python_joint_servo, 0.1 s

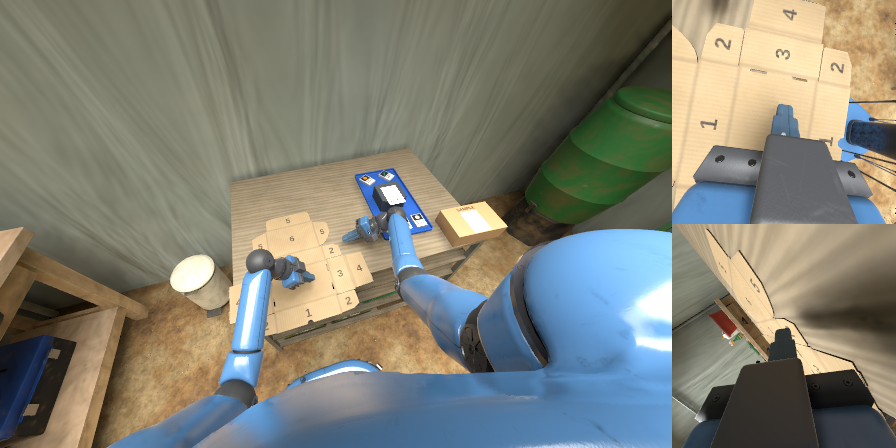R joints 21 27 54 56 -93 6, 589 -216 841, 18 82 -55, -41 -44 -80, 0. L joints -18 6 100 32 -93 -66, 449 -34 866, 1 -56 -83, -100 0 -1, 0. Torso joints 687. Base. Head -17 52. Camera 94 -23 1607, 59 -18 -78, -29 -96 0
right.servo_j([0.368, 0.479, 0.936, 0.975, -1.615, 0.100])
right.gripper.move(0.000)
left.servo_j([-0.322, 0.113, 1.742, 0.561, -1.632, -1.148])
left.gripper.move(0.000)
torso.move(0.687)
base.move(0.000, 0.000, 0.000)
head.move(-0.298, 0.906)

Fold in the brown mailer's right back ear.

right.servo_j([0.365, 0.498, 0.897, 0.973, -1.604, 0.088])
left.servo_j([-0.319, 0.124, 1.721, 0.563, -1.630, -1.153])
base.move(-0.007, 0.000, 0.000)
